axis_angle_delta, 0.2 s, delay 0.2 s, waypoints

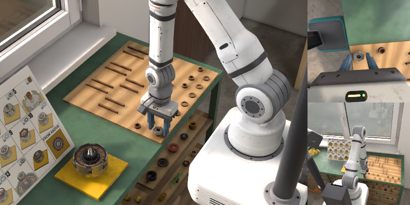R 377 -29 35, -1 0 -100, 100 -1 -1, 45. Base. Camera -191 1011 1192, 37 -65 -66, -86 -51 2

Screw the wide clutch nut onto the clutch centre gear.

position: -0.1 0.0 0.0; rotation: 0.89 -0.46 0.04 0.5; gripper: 2.3
base: 0.0 0.0 0.0
